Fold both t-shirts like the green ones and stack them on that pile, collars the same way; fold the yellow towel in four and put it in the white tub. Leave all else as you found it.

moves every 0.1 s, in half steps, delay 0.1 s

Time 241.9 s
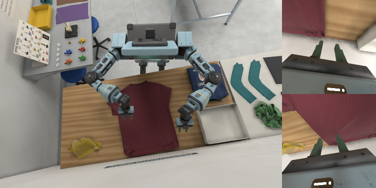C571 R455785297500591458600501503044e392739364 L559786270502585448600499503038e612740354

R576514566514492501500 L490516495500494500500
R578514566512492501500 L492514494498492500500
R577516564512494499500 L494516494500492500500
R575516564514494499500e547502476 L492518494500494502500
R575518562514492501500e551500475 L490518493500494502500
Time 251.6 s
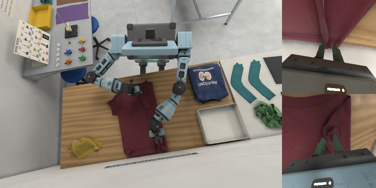C571 R476804356546589507588454513026e380765380 L515804251517578440598490515024e553752343

R457448480493502510500 L504450536506500502500
R455454476491502513500 L504454542510500503500
R454458470489502515500 L506458546512498505500e544470498
R454460466487502517500 L513460549512498505500e548470499
R452460460487504517500 L515462553512500505500e554476503
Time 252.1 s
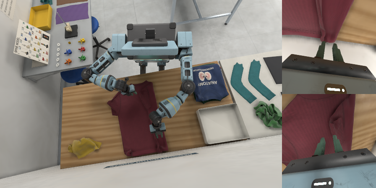C571 R464791349535594499593466516026e376755381 L516791262515583446599492515024e566744341

R450462457487504515500 L517464559512500505500e556480505
R449466453487502515500 L521466565512498505500e554482505
R449468449485502515500 L524468569512498505500e559484509
R447470445485502515500 L526472573512500505500e559486511
R445474441487504517500 L530476577512500505500e559488513
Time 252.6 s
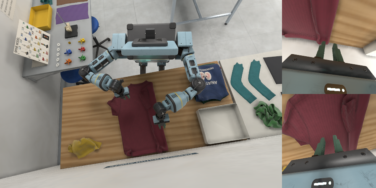C571 R450781337521597485597481517026e374748382 L522781280511589455599496514024e581738342

R444478435487504517500 L534478582512498505500
R446482431487502515500 L537484586512498505500
R448486435487502515500 L534488584512500505500
R457492446489502513500 L528494569510500505500
R472496463492502508500 L520498547
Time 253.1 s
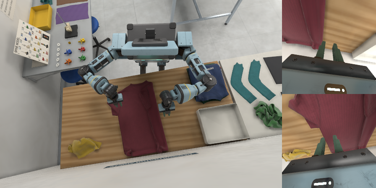C571 R435776319507596474599497516026e375745381 L531776302506593464599499514024e598736347

R487500483 L509502522504500502500
L502502506
hold
R500500500
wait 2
L498500498
hold
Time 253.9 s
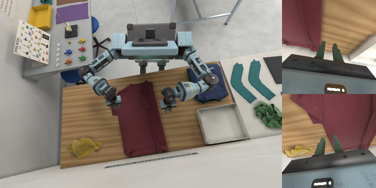C571 R432776316505596471599500515026e375745381 L533776306505594466599500514024e602737349

hold
hold
B500499500
B500497501
B500494504
B501490506
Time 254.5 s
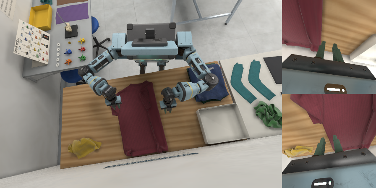C571 R432776316505596471599500515026e375745381 L532776306505594466599500515024e601737349

B501486508
B501483510
B501480512
B502476514
B502473516
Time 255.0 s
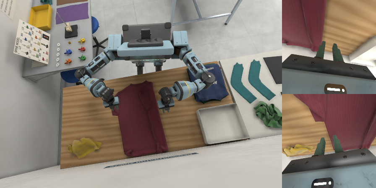C571 R428776313506596472598500519026e369745376 L528776307506594466598500518024e597737352

B502471517
B502469518
B502467520
B502465521
B503463521
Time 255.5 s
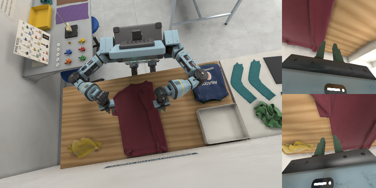C571 R420776307508596472597500526026e357745367 L521776308508594467597500525024e586737358

B503462522
B503462523
B503462523
B503462522
B502462522
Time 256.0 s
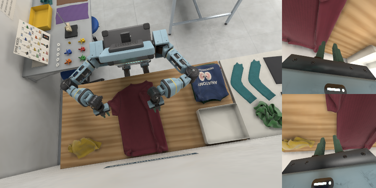C571 R412776300510596473594500534026e344745353 L512776309511594468594500533024e573737364

B502463522
B503464521
B503466520
B502468519
B502471518
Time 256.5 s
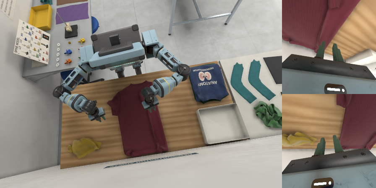C571 R404776292512596474591500541026e332745340 L503776309514594469591500541024e559737369

B502473516
B501476514
B501479512
B501482510
B501485509
